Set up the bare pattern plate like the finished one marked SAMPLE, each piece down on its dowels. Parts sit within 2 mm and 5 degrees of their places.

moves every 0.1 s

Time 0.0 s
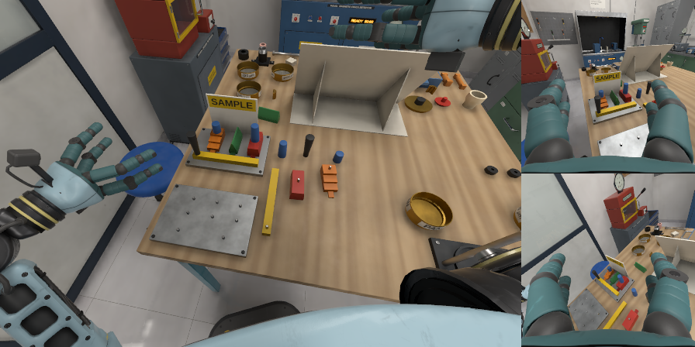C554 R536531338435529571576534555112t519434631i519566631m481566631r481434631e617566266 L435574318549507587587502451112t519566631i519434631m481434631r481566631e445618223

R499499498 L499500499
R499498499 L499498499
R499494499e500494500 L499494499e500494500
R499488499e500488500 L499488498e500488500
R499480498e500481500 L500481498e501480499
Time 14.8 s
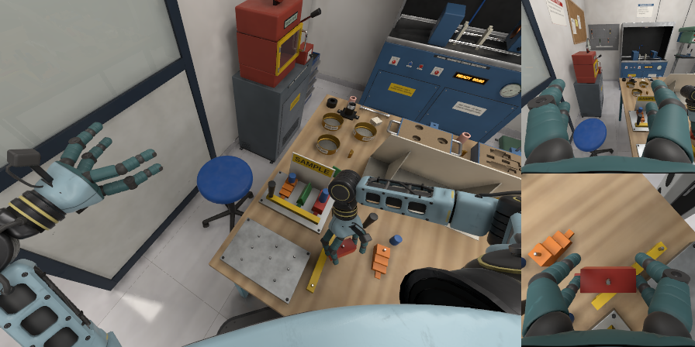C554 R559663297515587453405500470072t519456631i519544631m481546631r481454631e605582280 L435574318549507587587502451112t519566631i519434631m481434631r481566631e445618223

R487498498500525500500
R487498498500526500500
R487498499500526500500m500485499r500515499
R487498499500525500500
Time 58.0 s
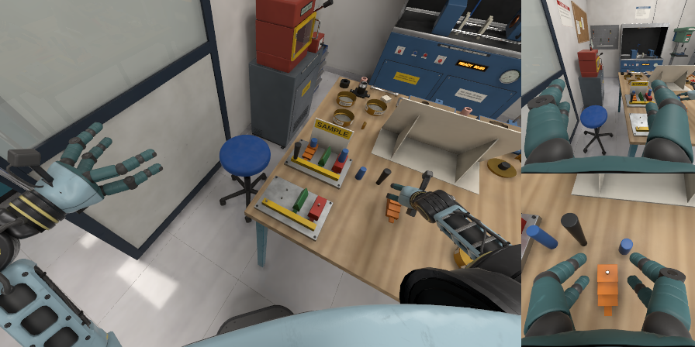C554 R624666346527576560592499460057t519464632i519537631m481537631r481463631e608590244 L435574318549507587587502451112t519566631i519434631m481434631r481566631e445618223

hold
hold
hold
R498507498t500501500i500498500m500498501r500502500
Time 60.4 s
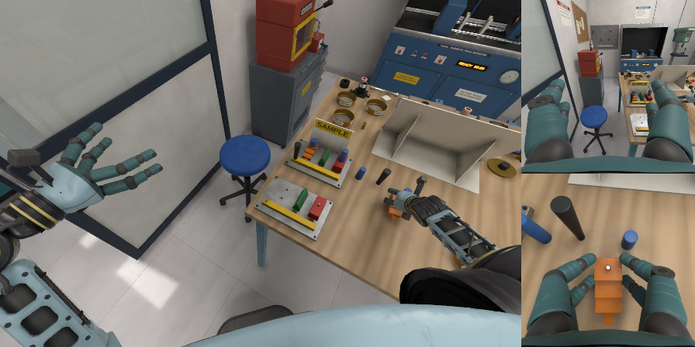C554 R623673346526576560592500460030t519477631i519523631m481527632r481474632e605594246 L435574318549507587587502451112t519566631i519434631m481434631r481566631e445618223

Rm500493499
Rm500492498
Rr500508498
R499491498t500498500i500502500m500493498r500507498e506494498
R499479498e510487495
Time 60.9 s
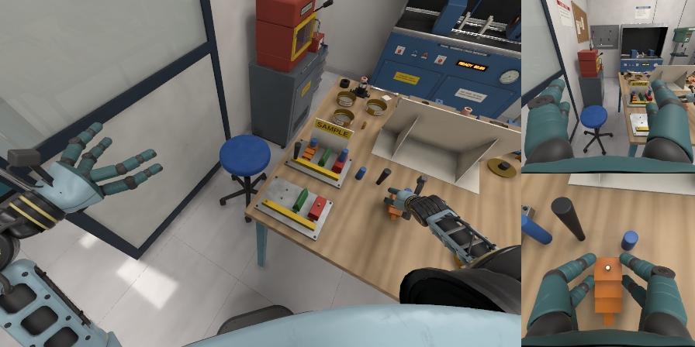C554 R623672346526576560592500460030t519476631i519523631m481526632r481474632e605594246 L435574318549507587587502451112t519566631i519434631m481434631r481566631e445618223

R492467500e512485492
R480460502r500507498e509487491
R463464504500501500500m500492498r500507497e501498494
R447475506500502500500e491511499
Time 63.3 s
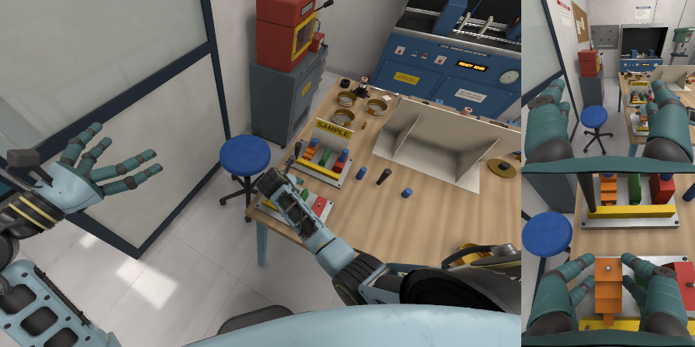C554 R524666361532577556586501448034t519475631i519525631m481526631r481475632e547616266 L435574317549507587587502451112t519566631i519434631m481434631r481566631e446618223

R500508498
Rm500488497
Rr500511496
hold
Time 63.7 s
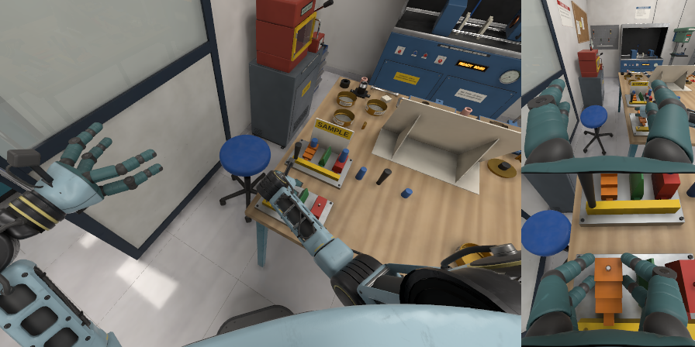C554 R523668361532577556586502449034t519475631i519525631m481526631r481475631e547616266 L435574317549507587587502451112t519566631i519434631m481434631r481566631e446618223

Rm500487497
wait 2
Rm500487497
R501500499
R502500499m500487497
Rr500512497
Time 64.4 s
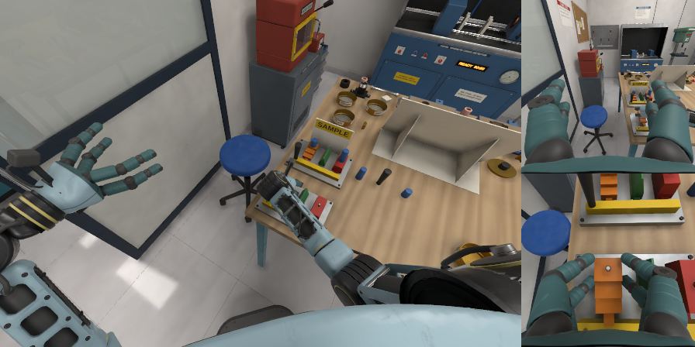C554 R524669361532577556586502449034t519475631i519525631m481526631r481474631e547616266 L435574318549507587587502451112t519566631i519434631m481434631r481566631e446618223

Rm500486496
hold
hold
R500500500500501499500
R501502501499501499500
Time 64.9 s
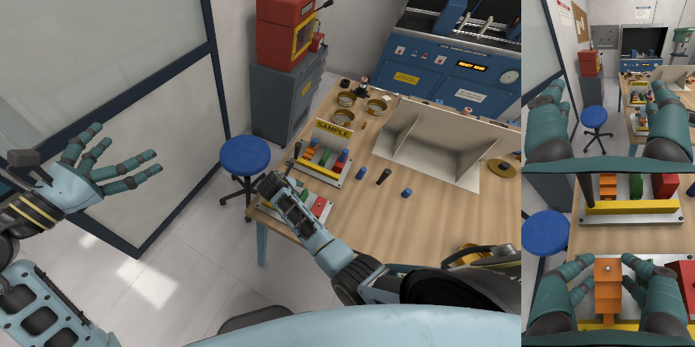C554 R524669361533577556585501448034t519475631i519525631m481525631r481474631e547616266 L435574318549507587587502451112t519566631i519434631m481434631r481566631e446618223

R501504501498501499500r500513498
R501505501498501499500
R500506499m500486496
R500506498r500514497
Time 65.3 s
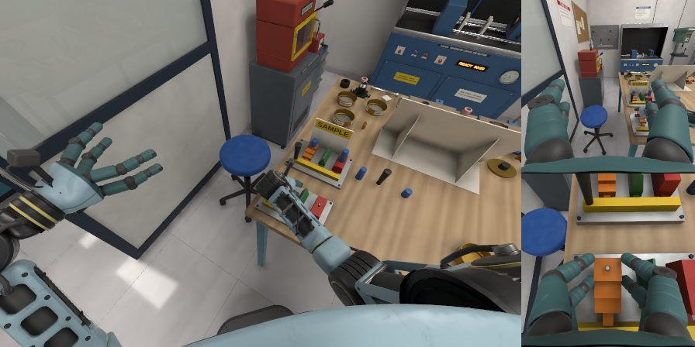C554 R524671361534577554585499447034t519475631i519525631m481525631r481474632e546615267 L435574317549507587587502451112t519566631i519434631m481434631r481566631e446618223

R500506498
R500506498
R500505499r500514496
R501505499
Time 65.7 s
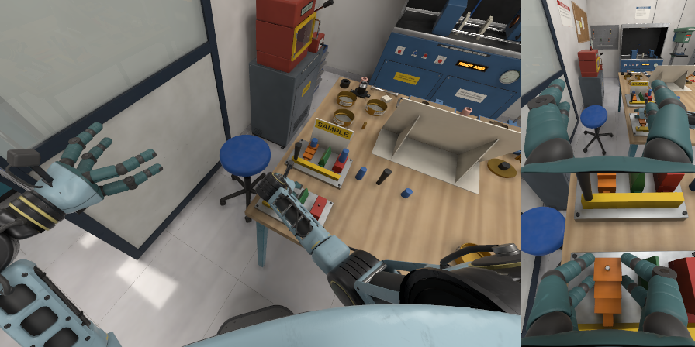C554 R524673361534577554585499447034t519475631i519525631m481525631r481474632e545615268 L435574317549507587587502451112t519566631i519434631m481434631r481566631e446618223

R501505499m500486496r500515496
R501506499
R500505499
Rr500515495
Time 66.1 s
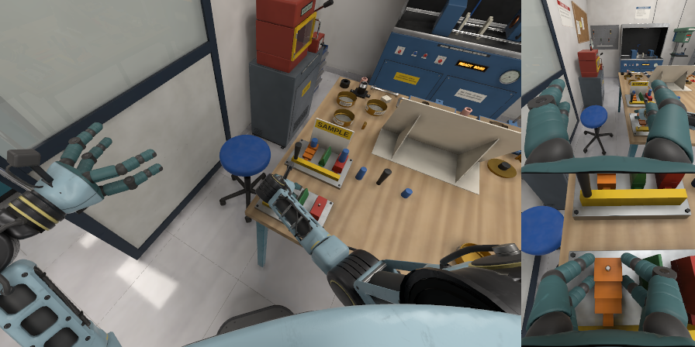C554 R524674361534577554585499447034t519475631i519525631m481525631r481474631e545615268 L435574318549507587587502451112t519566631i519434631m481434631r481566631e446618223

hold
Rm500485496
hold
Rr500515496
R501500499
hold
R501500500
hold
Rm500484496
hold
Rt500493500i500508500m500492497r500508497
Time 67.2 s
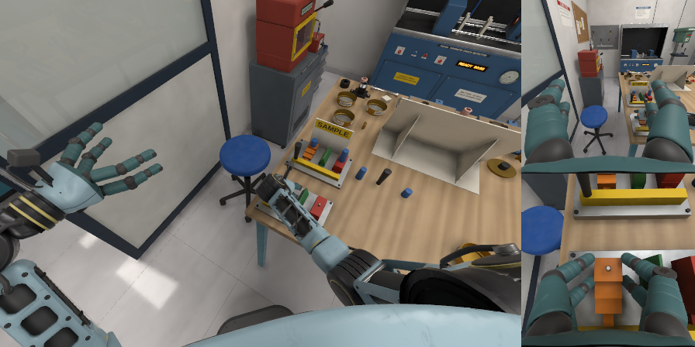C554 R524675361534577554585499447034t519475631i519525631m481526631r481475631e545615268 L435574318549507587587502451112t519566631i519434631m481434631r481566631e446618223

R501499500t500490500i500510500m500496498r500503498
Rm500498498r500502498
Rm500499499r500500499
Rm500501499r500499500
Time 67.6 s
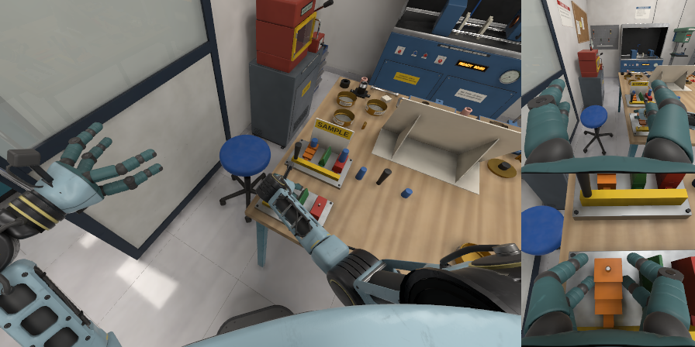C554 R524674361534577553585499447052t519465631i519534631m481527630r481473630e545615268 L435574318549507587587502451112t519566631i519434631m481434631r481566631e446618223

Rm500502500r500498500
Rm500503500r500496500
Rm500505501r500495501
Rm500506501r500494501
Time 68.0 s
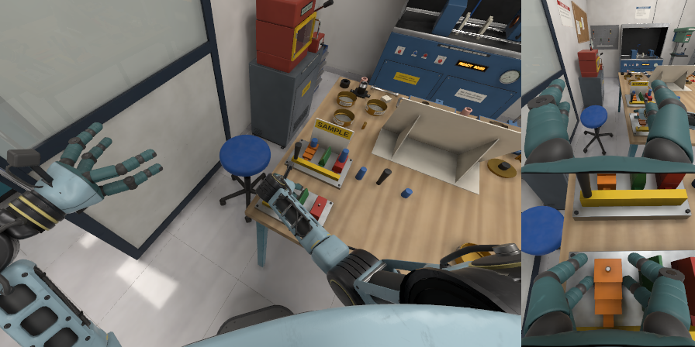C554 R524674361534577554585499447053t519465631i519534631m481529630r481470630e545615268 L435574317549507587587502451112t519566631i519434631m481434631r481566631e446618223

Rm500506501r500495501
hold
hold
hold
hold
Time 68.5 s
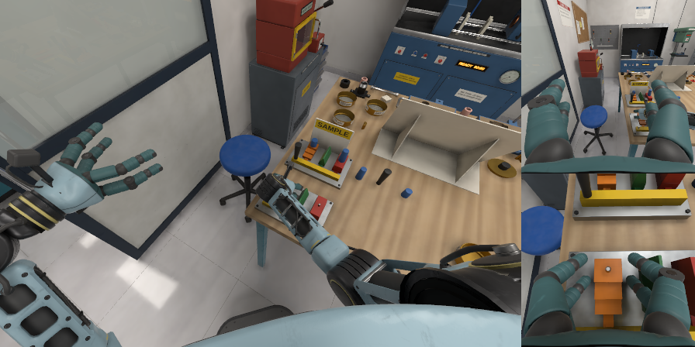C554 R524674361534577554585499447053t519465631i519534631m481535631r481466631e545615268 L435574317549507587587502451112t519566631i519434631m481434631r481566631e446618223

R501486499
R503473499
R513462500501499500500
R526459502501498500500t500505500i500495500m500495500r500505500
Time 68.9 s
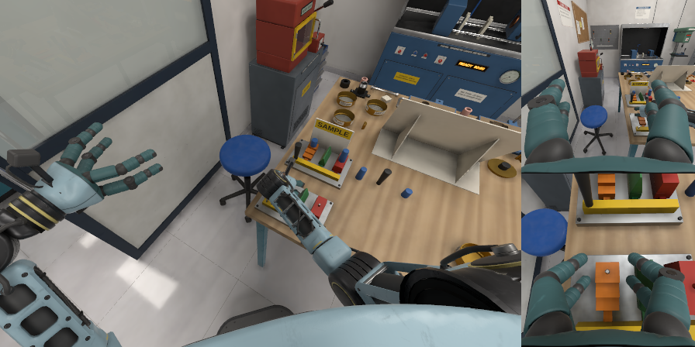C554 R525668361534577554585499448053t519465631i519534631m481535631r481465631e546616266 L435574317549507587587502451112t519566631i519434631m481434631r481566631e446618223

R543466505501497499500
R557476507502496499500t500505500i500495500m500495500r500505500e539502492
R566485508502495499500i500496499m500495499r500504499e545500492
R569489508502495499500t500509498i500487497m500487497r500513497e547498492
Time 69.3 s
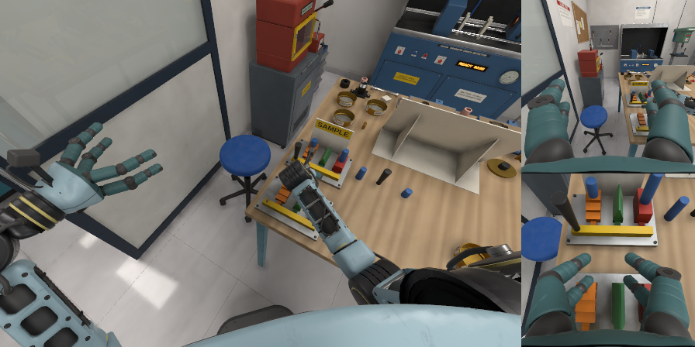C554 R541659363532576556587500451044t519470631i519530631m481530631r481470631e557617263 L435574318549507587587502451112t519566631i519434631m481434631r481566631e446618223

R570490508502495499500t500503499i500495499m500495499r500505499e546495492
R570489509503494499500t500499500i500501501m500501501r500499501
R569489509503494499500t500496501
R569490509503495498500
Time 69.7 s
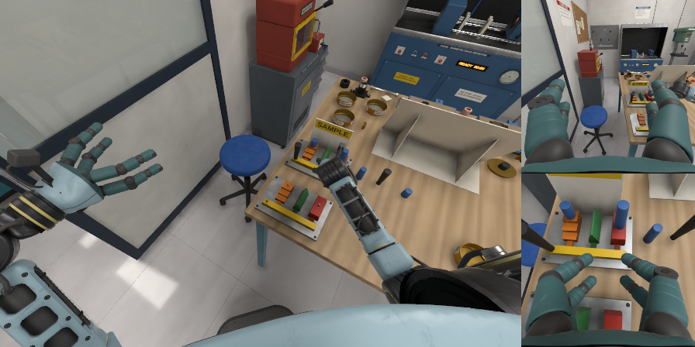C554 R564656366528575560590500457038t519472631i519526631m481526631r481474631e572615260 L435574318549507587587502451112t519566631i519434631m481434631r481566631e445618223

R570490508503495498500e542485495
R570490508503495499500e542483496
R570490508503495499500i500501500e541480498
R570490508502495499500
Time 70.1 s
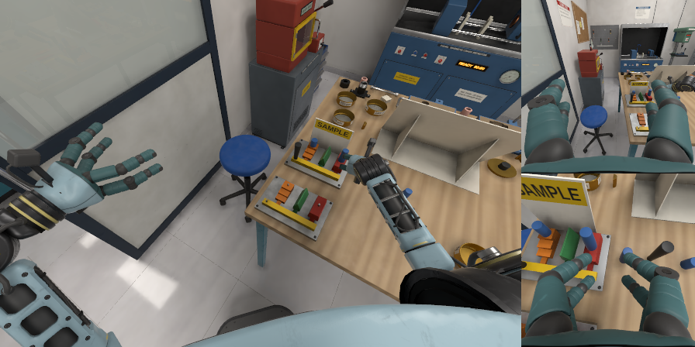C554 R587653369526573564593500463041t519471631i519528631m481528631r481472631e585610259 L435574318549507587587502451112t519566631i519434631m481434631r481566631e445618223

R569489508502494499500
R569490508502494499500
R565494508503495499500e530476506
R559501507503496499500
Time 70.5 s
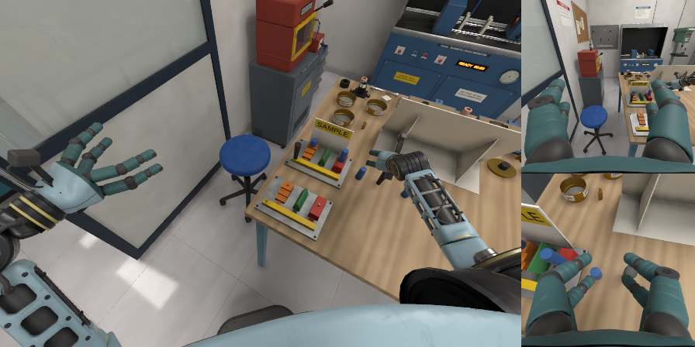C554 R609651372522571567595500469042t519471631i519529631m481528631r481472631e596602259 L435574318549507587587502451112t519566631i519434631m481434631r481566631e445618223

R541510504
R523516502
R509515500
R502510499
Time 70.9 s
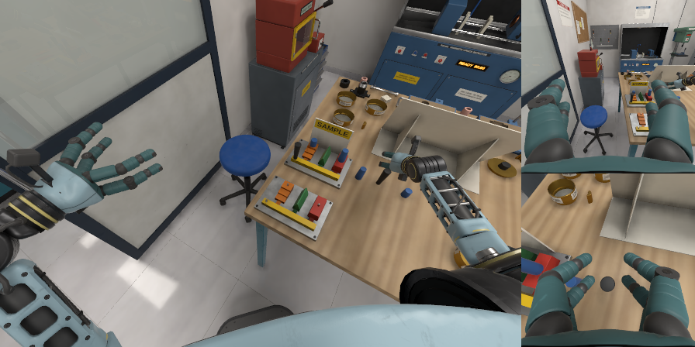C554 R619655374521570569596500471042t519471631i519529631m481528631r481472631e599599262 L435574318549507587587502451112t519566631i519434631m481434631r481566631e445618223

R500504498500500500500
hold
hold
hold
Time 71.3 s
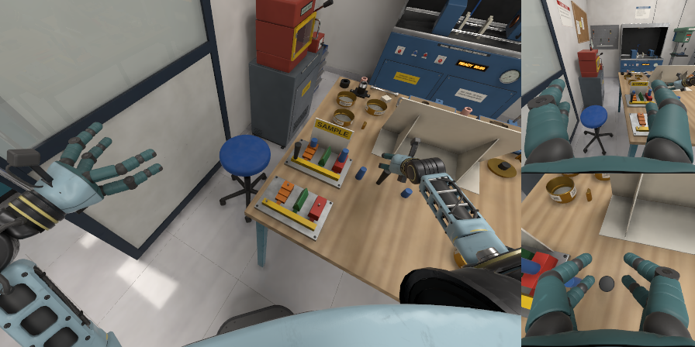C554 R620656374520570569596500471042t519471631i519529631m481528631r481472631e599599262 L435574318549507587587502451112t519566631i519434631m481434631r481566631e445618223

hold
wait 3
R498498498
hold
hold
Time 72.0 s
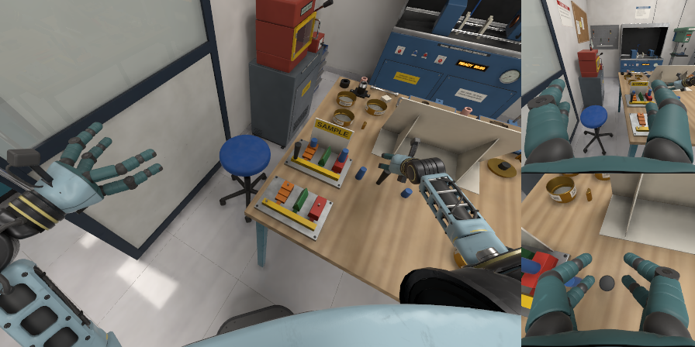C554 R620656373520570569596500471042t519471631i519529631m481528631r481472631e599599262 L435574318549507587587502451112t519566631i519434631m481434631r481566631e445618223

hold
R497508498t500501500i500498500m500498500r500502500
R495517498i500499500m500499500r500501500
R496525498
R497528498t500501500i500499500m500499500r500501500
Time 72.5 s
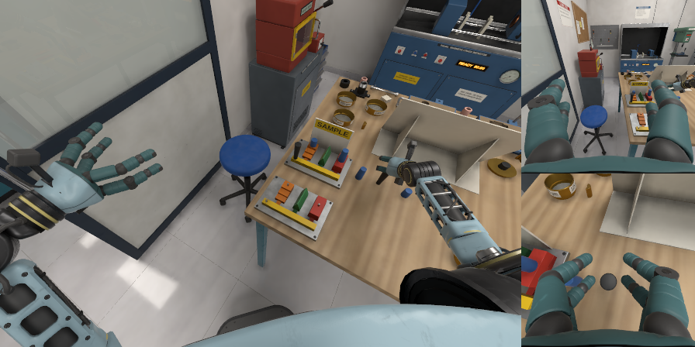C554 R619660373520570569596500471040t519472631i519528631m481527631r481473631e597601263 L435574318549507587587502451112t519566631i519434631m481434631r481566631e445618223

R498525498t500504500i500494499m500493499r500506499
R499520498t500503500i500497500m500498500r500502500
R499512498t500503499i500494499m500494499r500506499
Rt500501500i500501500m500501500r500499500
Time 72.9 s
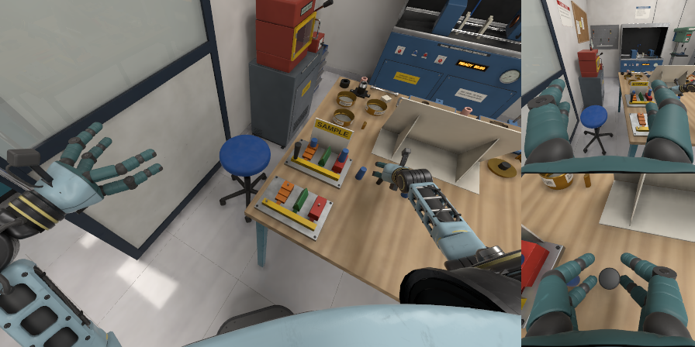C554 R618668373520570569596501471033t519475631i519524631m481524631r481476631e594603265 L435574318549507587587502451112t519566631i519434631m481434631r481566631e445618223

Ri500501500
R499499499i500501500m500500501r500499500
R499499499t500503499i500494499m500494499r500506499
R499500499t500501500i500500501m500499500r500500501
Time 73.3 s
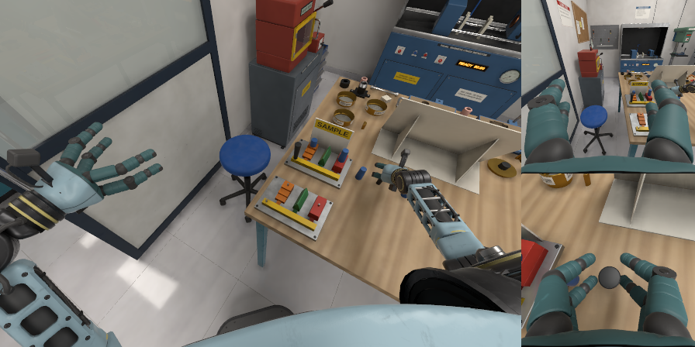C554 R618669373520570569596500471030t519476631i519523630m481522631r481478631e594603265 L435574318549507587587502451112t519566631i519434631m481434631r481566631e445618223

Rt500504499i500495499m500495498r500505499
Rt500500501i500501501m500502501r500499501
Rm500502500r500499500
Rt500503501i500496501m500497501r500504501
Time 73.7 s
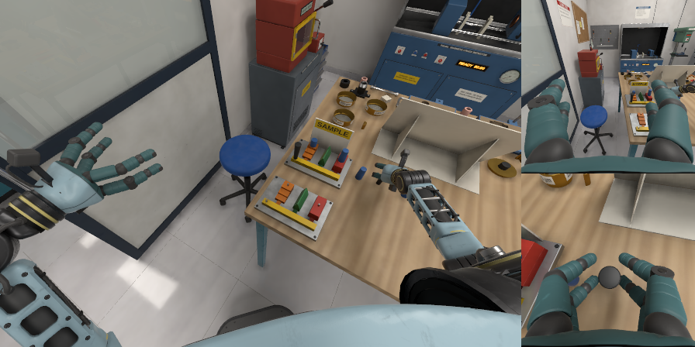C554 R618669373520570569596500471029t519477631i519522631m481522631r481478631e593603265 L435574318549507587587502451112t519566631i519434631m481434631r481566631e445618223

Rt500505500i500495500r500505500
Rt500506500
Rt500504499i500495499m500495499r500505499
Rt500505498i500492497m500492497r500508497
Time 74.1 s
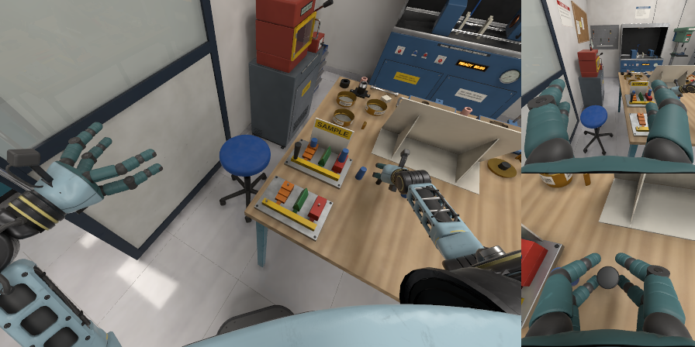C554 R618669373520570569596500471017t519483631i519517631m481519631r481482631e593603265 L435574318549507587587502451112t519566631i519434631m481434631r481566631e445618223

Rt500501500i500499500m500498500r500502500
R500497499t500499501m500498500
R500495499t500498501m500498500
R500490499m500497499
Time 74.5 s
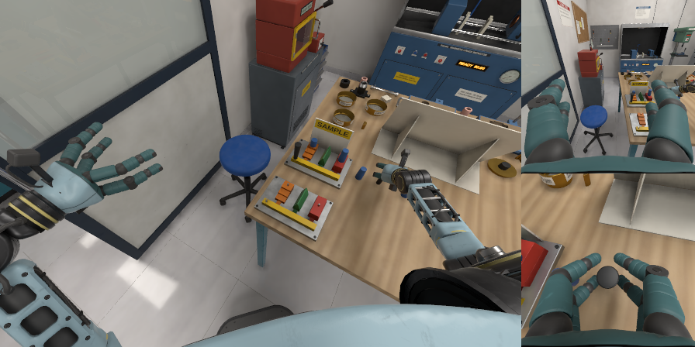C554 R619668373520570569596500471016t519483631i519516631m481519632r481481632e594603265 L435574318549507587587502451112t519566631i519434631m481434631r481566631e445618223

R499485499r500503499
R499484498i500501500m500496499
R499488498
R499493499m500496499r500504499
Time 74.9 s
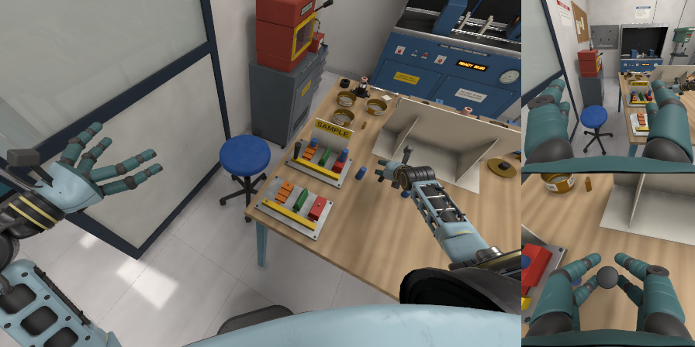C554 R619664373520570569596500471017t519483631i519517631m481518631r481482632e595602263 L435574318549507587587502451112t519566631i519434631m481434631r481566631e445618223

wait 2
Rm500495499
R499497499r500505498
R499487498e507494496
R497474498501499500500m500495498
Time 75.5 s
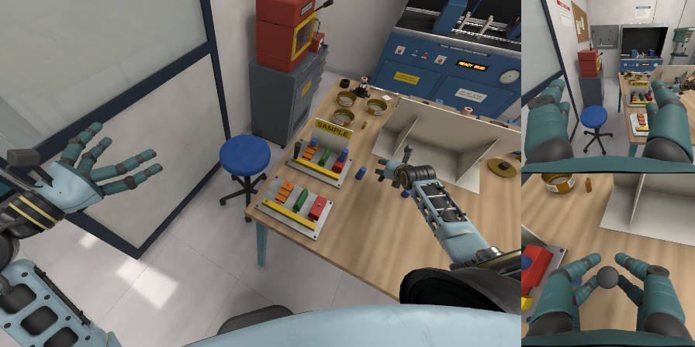C554 R618663373521570569596500471017t519483631i519517631m481518632r481482631e596602263 L435574318549507587587502451112t519566631i519434631m481434631r481566631e445618223

R486464495501497500500
R473460493500494500500m500494498r500505499
R457469489500491500500
R444480486500489500500
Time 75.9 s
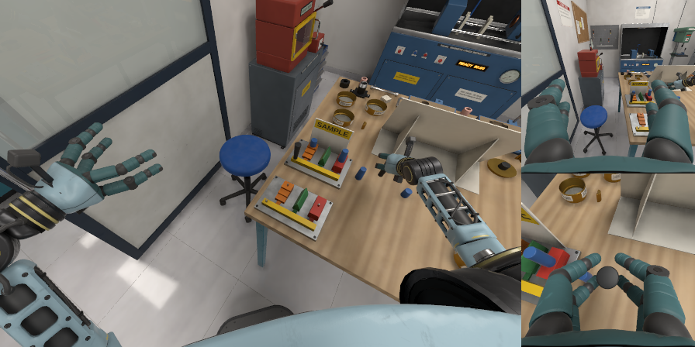C554 R611652371517570570597500476017t519483631i519517631m481518631r481482631e599600258 L435574318549507587587502451112t519566631i519434631m481434631r481566631e445618223

R436490484500487500500m500494498r500506498e498505483
R433495483500487500500e496505485
R432497483500486500500e495506488
R431498483500486500500m500493498r500507498e493507490
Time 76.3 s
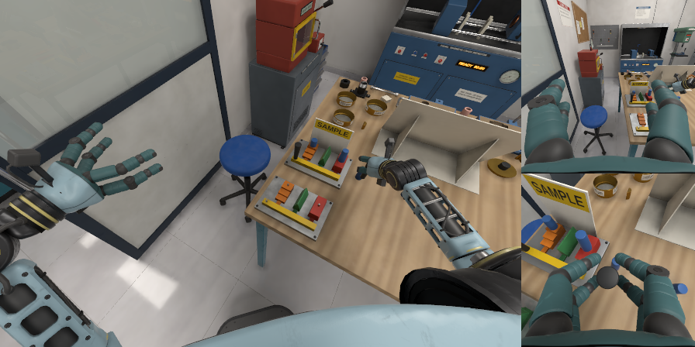C554 R591649367507570571599500490017t519483631i519517631m481518631r481482631e598601252 L435574318549507587587502451112t519566631i519434631m481434631r481566631e445618223

R431498483500486501500e491508492
R431498483500486501500e490508495
R431498483500486501500e489509497
R431498483500486500500e488509499
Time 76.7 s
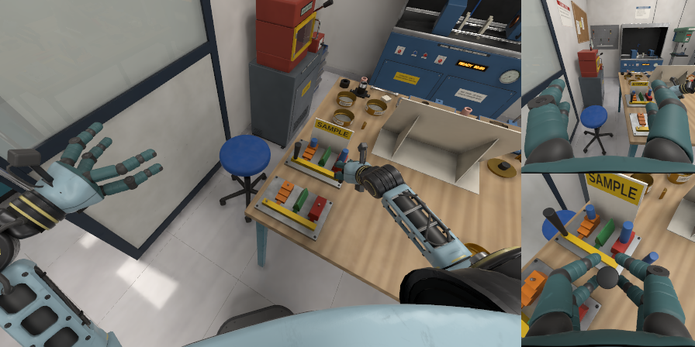C554 R568649362496570572600500505017t519483631i519517631m481518631r481482631e595604250 L435574318549507587587502451112t519566631i519434631m481434631r481566631e445618223

R431497483501486500500m500492498e486510501
R432497483500486500500e485510503
R432497484500486501500r500508498e484510505
R432497484500486501500m500492497e482511507
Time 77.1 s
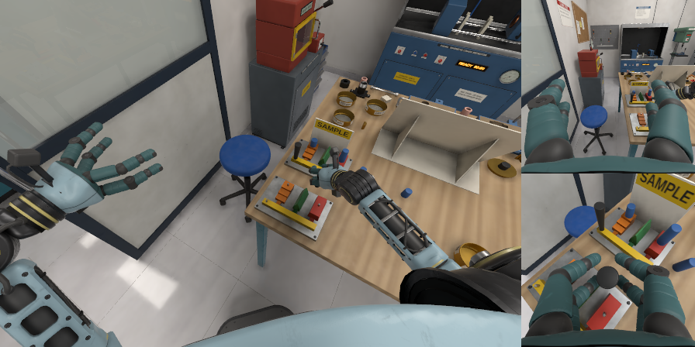C554 R546648357486570570598500520017t519483631i519517631m481518631r481482631e590608251 L435574318549507587587502451112t519566631i519434631m481434631r481566631e445618223

R432498484500486501500e480511508
R432497484500486500500e478511509
R432497483500486500500e477511511
R433498483500486500500e475510511
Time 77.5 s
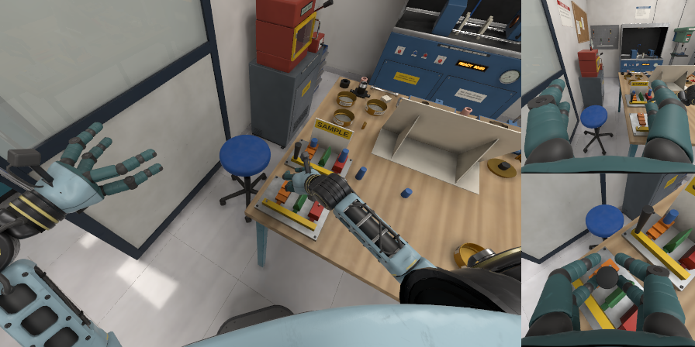C554 R523648352475570567594500535017t519483631i519517631m481517631r481482631e582612254 L435574318549507587587502451112t519566631i519434631m481434631r481566631e445618223

R439503485500487501500m500492497r500509497e476509510
R448509487500489501500e478507508
R465516491
R481520494500496500500
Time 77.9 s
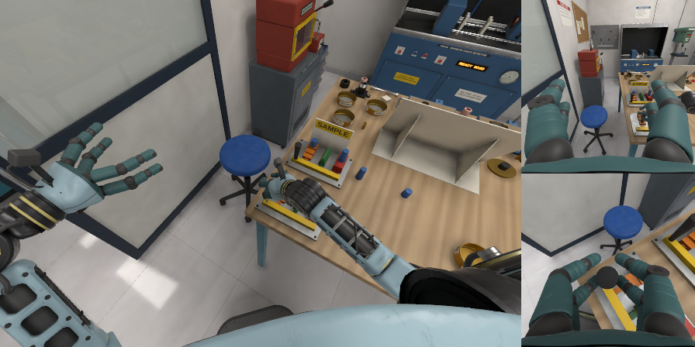C554 R505650348467570564589500546017t519483631i519517631m481517631r481482631e575614256 L435574318549507587587502451112t519566631i519434631m481434631r481566631e446618223

R493517497m500491497r500509497
R498510498
Rr500510497
hold
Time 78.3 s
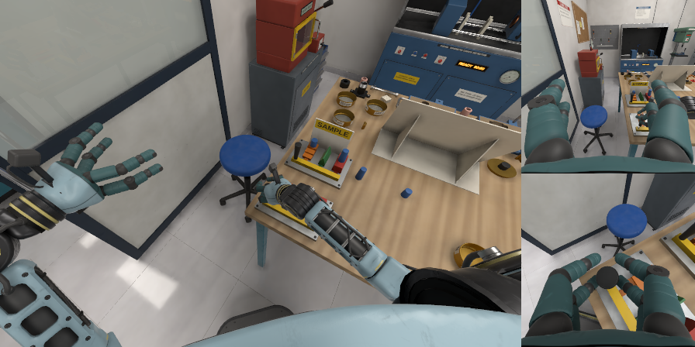C554 R503655348466570563588500548017t519483631i519517631m481517631r481482631e573615256 L435574318549507587587502451112t519566631i519434631m481434631r481566631e445618223

hold
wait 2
Rr500510496
R502500499
Rm500490497
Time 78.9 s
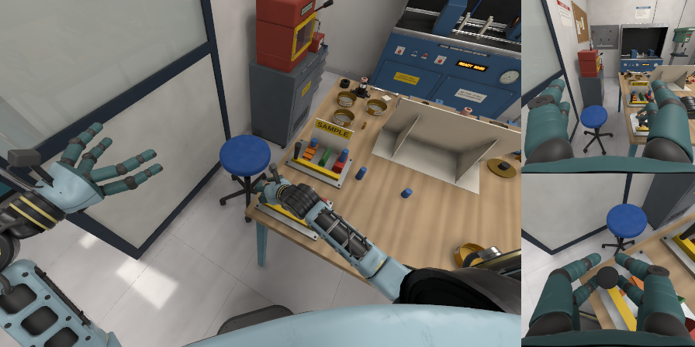C554 R503655348466570563588500548017t519483631i519517631m481518631r481483631e573615256 L435574318549507587587502451112t519566631i519434631m481434631r481566631e445618223

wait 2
Rr500510497
hold
Rm500489497
R499500500
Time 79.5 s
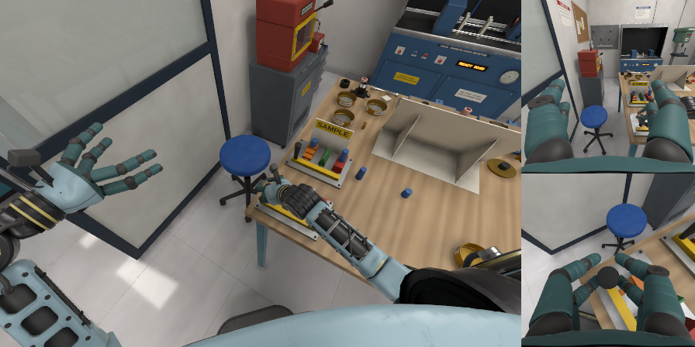C554 R504655348466570563588500548017t519483631i519517631m481518631r481483631e574615256 L435574318549507587587502451112t519566631i519434631m481434631r481566631e445618223

R498501502500500501500
R497502502
R497504501
R498505500m500489496
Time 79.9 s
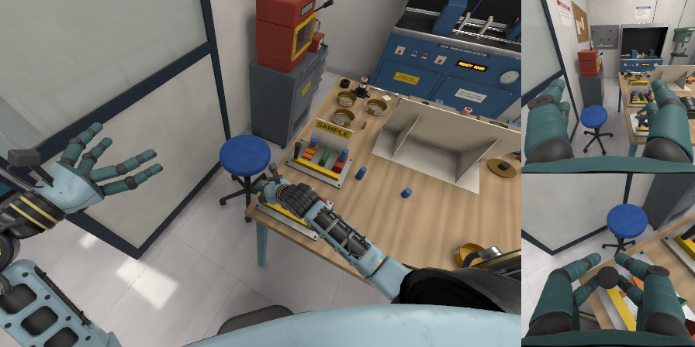C554 R503656348465570563588501548017t519483631i519517631m481517632r481483631e573615256 L435574318549507587587502451112t519566631i519434631m481434631r481566631e445618223

R499505499r500511497
R500506499
R500506499
R500506499m500489496r500511496
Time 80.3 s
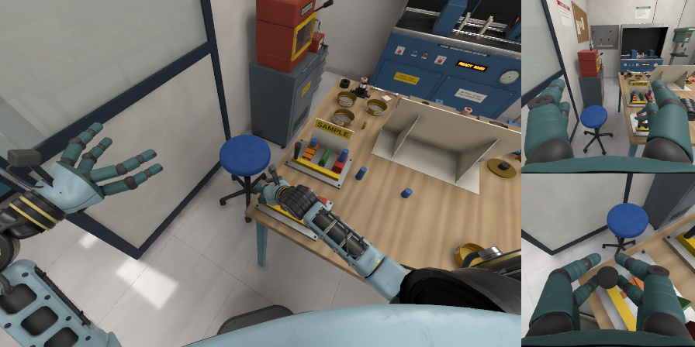C554 R503658348465569563588501548017t519483631i519517631m481517631r481483632e572615256 L435574318549507587587502451112t519566631i519434631m481434631r481566631e445618223

R500506499
R500506499
R500506499m500488496
R500505499r500511496
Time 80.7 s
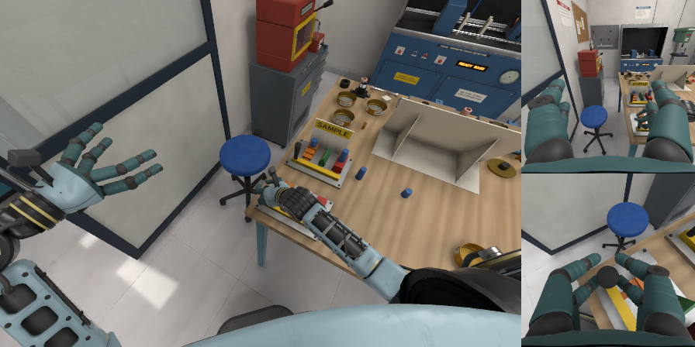C554 R503660348465569563588501548017t519483631i519517631m481517631r481483631e572615256 L435574318549507587587502451112t519566631i519434631m481434631r481566631e446618223

hold
hold
Rm500488495
hold
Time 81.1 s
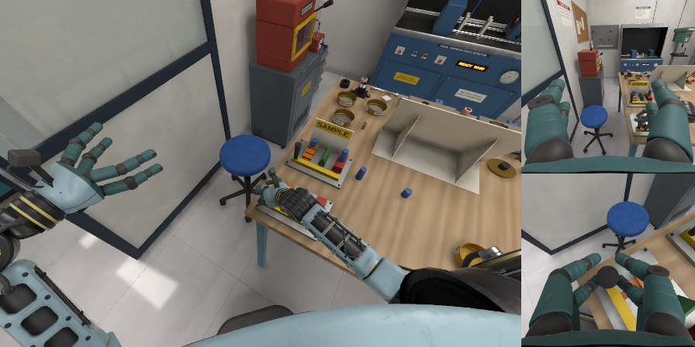C554 R503661348465569563588501548017t519483631i519517631m481517631r481483631e571616256 L435574318549507587587502451112t519566631i519434631m481434631r481566631e445618223

Rr500512495
hold
Rt500495500i500505500m500493496r500507496
Rt500490500i500510500m500500497r500500497
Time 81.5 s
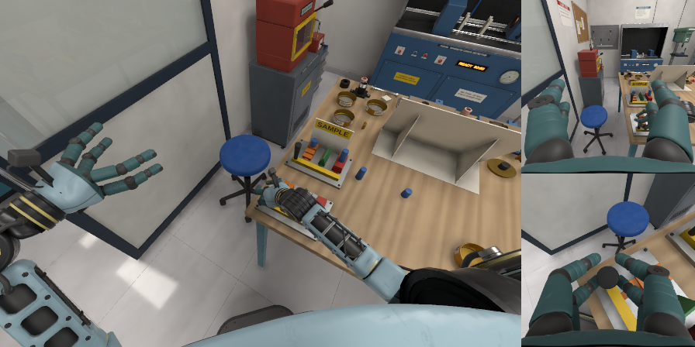C554 R503661348465569563588501548019t519482631i519517631m481517631r481483631e571616256 L435574318549507587587502451112t519566631i519434631m481434631r481566631e445618223

R501498499m500501497r500498497
Rm500503498r500497498
Rm500504499r500496499
Rm500505501r500495501
